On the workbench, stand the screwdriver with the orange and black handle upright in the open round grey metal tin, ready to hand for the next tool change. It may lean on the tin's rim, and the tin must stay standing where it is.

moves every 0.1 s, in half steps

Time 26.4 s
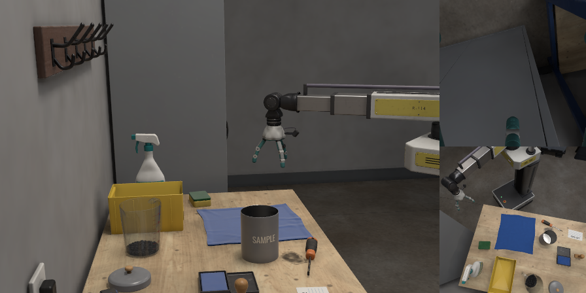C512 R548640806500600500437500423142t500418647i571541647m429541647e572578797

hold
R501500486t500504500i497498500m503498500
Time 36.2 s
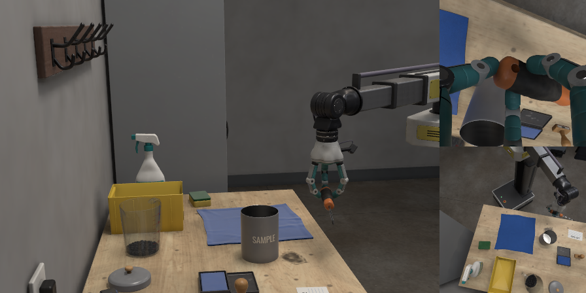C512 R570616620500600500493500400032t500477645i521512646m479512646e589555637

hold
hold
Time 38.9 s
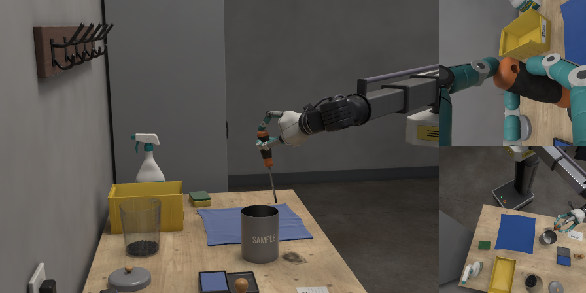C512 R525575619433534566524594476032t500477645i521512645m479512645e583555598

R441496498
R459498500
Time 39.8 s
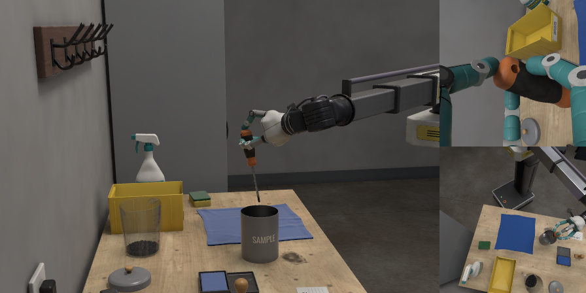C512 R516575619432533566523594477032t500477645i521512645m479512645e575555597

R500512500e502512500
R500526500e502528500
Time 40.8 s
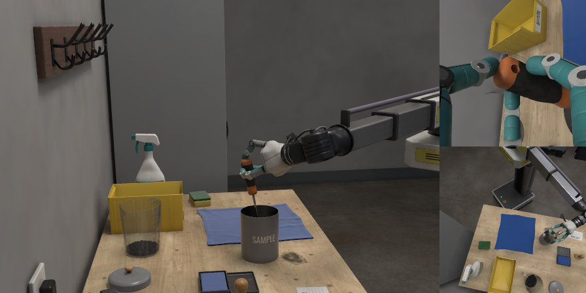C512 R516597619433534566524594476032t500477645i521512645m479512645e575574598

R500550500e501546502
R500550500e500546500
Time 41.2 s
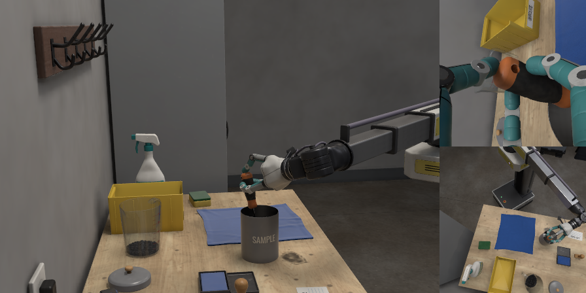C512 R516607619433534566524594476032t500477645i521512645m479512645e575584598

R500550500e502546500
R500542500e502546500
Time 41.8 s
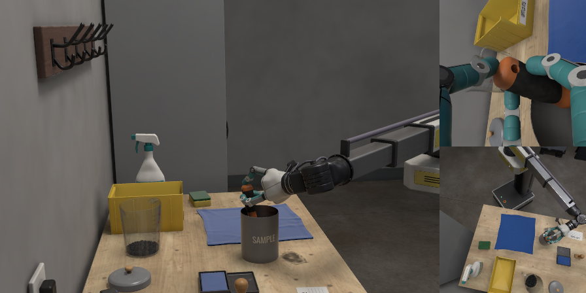C512 R516614619432533566523595477032t500477645i521512645m479512645e575594597

R500500500
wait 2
R500502500
R500506500e502506500
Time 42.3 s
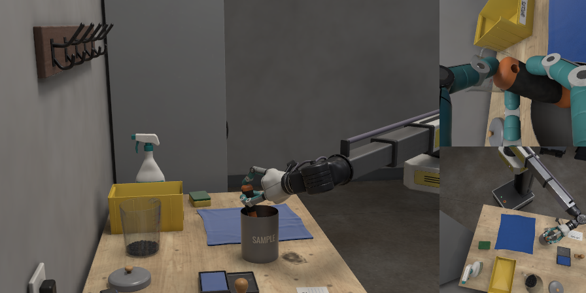C512 R516614619432533566523594477032t500476645i521512645m479512645e575594597

Re502508500
hold
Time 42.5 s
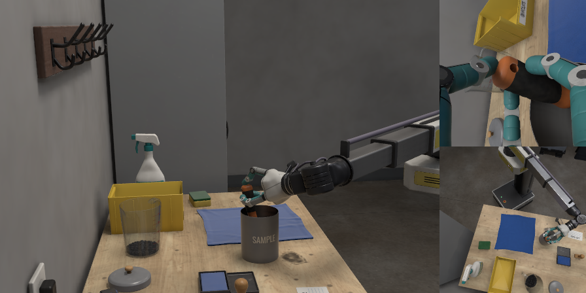C512 R516615619432532566523595477032t500475646i521511645m479511645e575595598

Ri484494493m516496494
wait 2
Rt500506498i492497497m508498497
Rt500499500i499500500m500499500
Ri501500500m499500500
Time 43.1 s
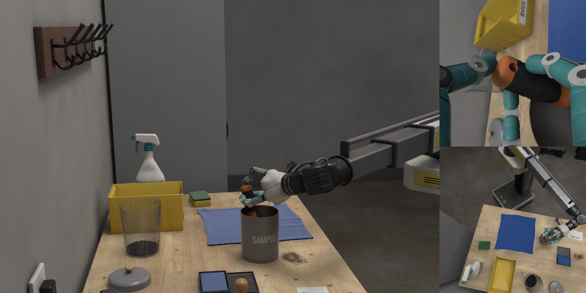C512 R516615619432533566523595477035t500473646i522511646m477510646e575595597

R500502500i500501500m500501500
Rt500500499i500501500m500501500
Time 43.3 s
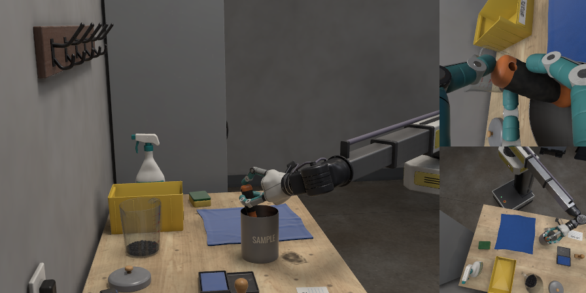C512 R516615619432533566523595477036t500473646i523511646m477510646e575595597

Ri501501500m500502500
Rt500496500i505504500m496504500
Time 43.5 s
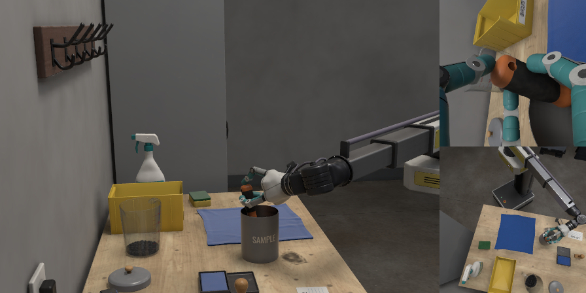C512 R516615619432533566523594477038t500472646i523511646m477511646e575595598

Rt500491500i509507500m491507500
R500500500t500489501m491506501
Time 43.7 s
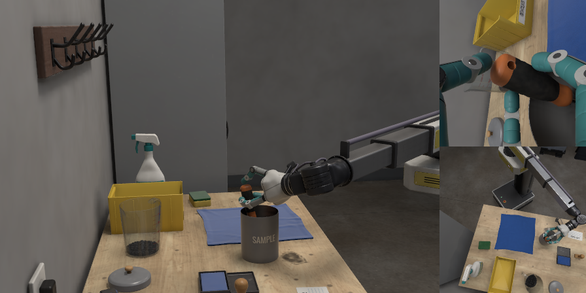C512 R516615619432533566523594477050t500466646i529516646m471515646e575595598

Rt500494501i506504501
Rm497502501
hold
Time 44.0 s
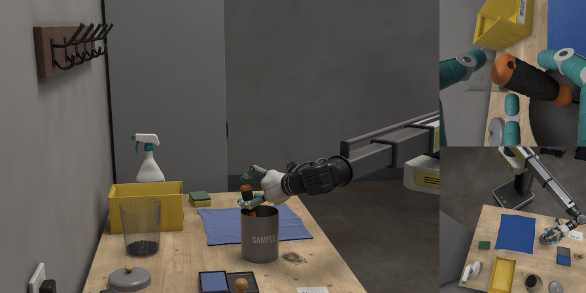C512 R516615619432533566523594477059t500462647i532518647m468518647e575595597

R507500496m500501500
R518500484i500501500
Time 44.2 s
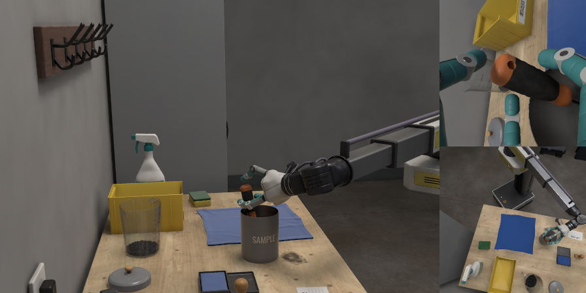C512 R516615619432533566523594477059t500462647i533518647m467518647e575595597

R537500466
R557500444
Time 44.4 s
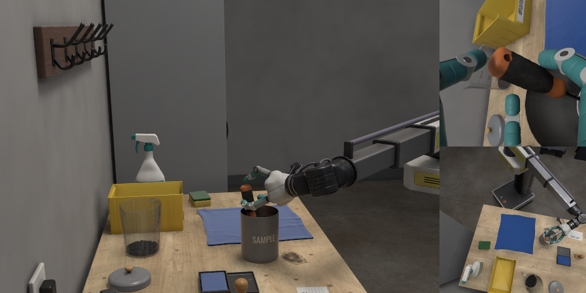C512 R519615616432533566523594477059t500462647i533519647m468519647e578595595

R573498429
R583498421
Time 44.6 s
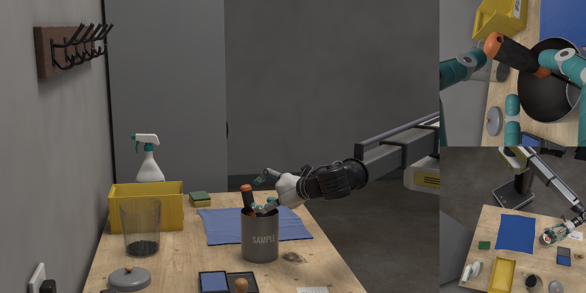C512 R527615609432533566523594477059t500462647i533519647m468519647e584595588

R582500423
R577500426
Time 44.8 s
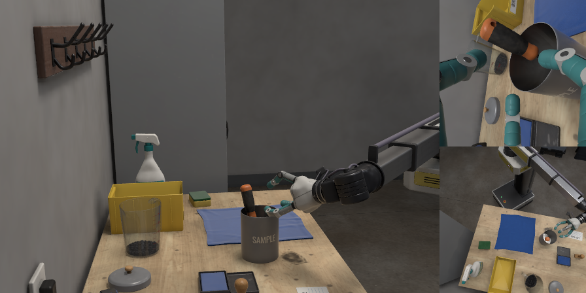C512 R535615600432533566523594477059t500462647i533519647m468519647e592595581

R564500439
R548500454
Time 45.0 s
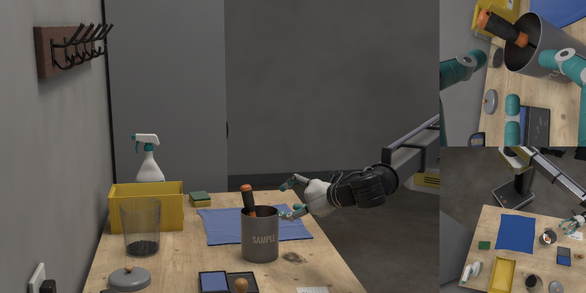C512 R543615594432533566523595477059t500462647i533519647m468519647e598595574

R527500474
R511500488
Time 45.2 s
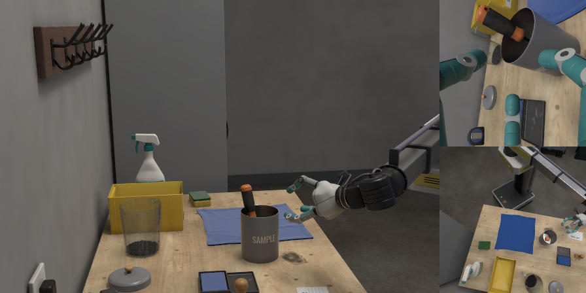C512 R546615590432533566523595477059t500462647i533519647m468519647e601595571

R502500499
hold
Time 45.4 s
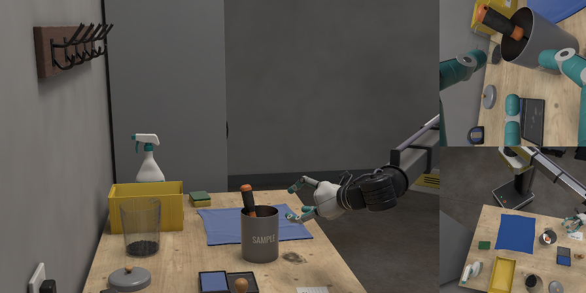C512 R546615590432533566523594477059t500462647i533519647m468519647e601595571

hold
hold
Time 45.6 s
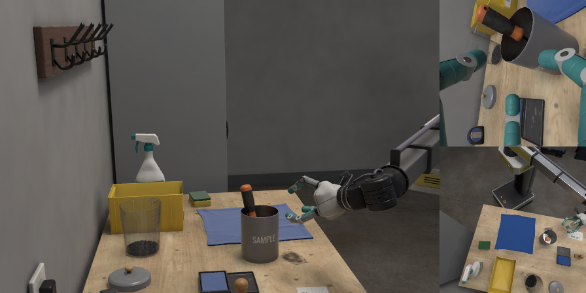C512 R546615590432533566523594477059t500462647i533519647m468519647e601595571

hold
hold
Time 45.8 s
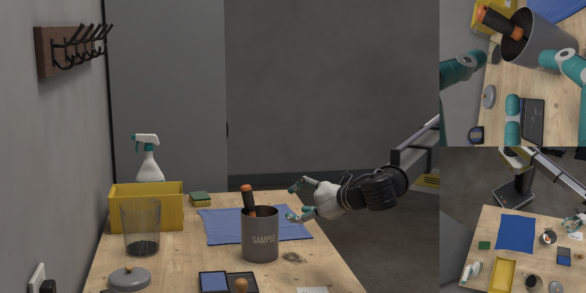C512 R546615590432533566523594477059t500462647i533519647m468519647e601595571

hold
hold
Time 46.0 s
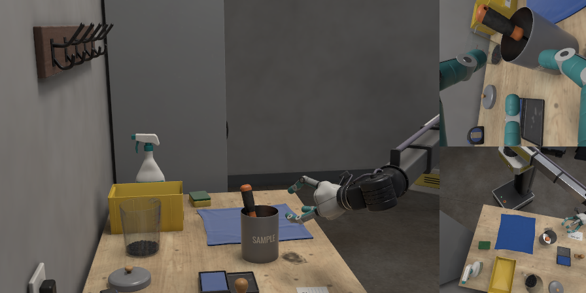C512 R546615590432533566523594477059t500462647i533519647m468519647e601595571

done
